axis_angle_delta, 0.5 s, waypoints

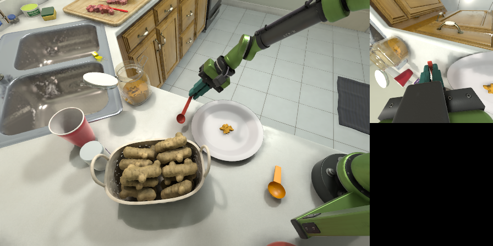R 430 297 72, 15 62 -77, -48 -64 -61, 10. Camera 46 476 533, 51 -19 -84, -35 -94 0

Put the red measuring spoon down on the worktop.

position: 1.9 3.0 -2.6; rotation: -0.47 0.88 -0.03 21.0; gripper: 0.0
